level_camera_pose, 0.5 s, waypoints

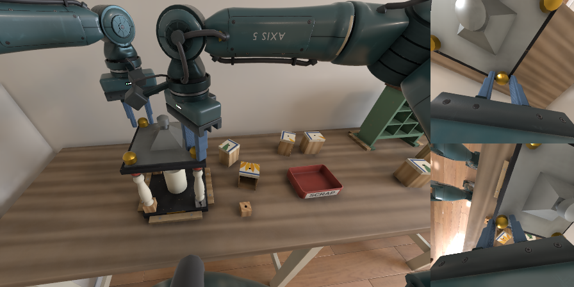R -42 240 277, 0 100 0, -63 0 77, 31. L -194 241 395, 0 100 0, -92 0 -39, 31. Base. Head -7 39. Camera 457, 0 63 78, 100 0 0
R490560319500600500437500577031 L452560349500600500408500461031 B500500500 E500500

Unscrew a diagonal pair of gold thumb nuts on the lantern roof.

R490560319501600499549500587031 L452560349500600500430500572031 E501500
